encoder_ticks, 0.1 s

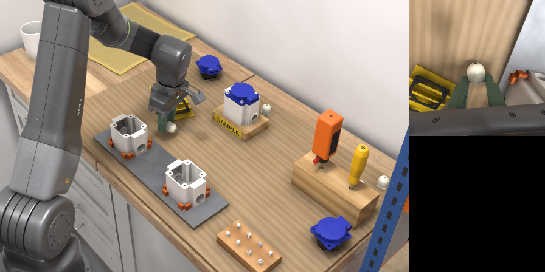R joints -27 42 88 10 50 93, 515 193 51, -5 12 -99, -95 -31 0, 26. Torso joints 487. Base. Camera -132 -690 991, 49 56 -67, 75 -66 1
1739,2524,3048,2159,2614,3104,26,487,0,0,2048

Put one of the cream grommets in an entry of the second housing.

1699,2469,3059,2136,2648,3198,0,487,0,0,2048
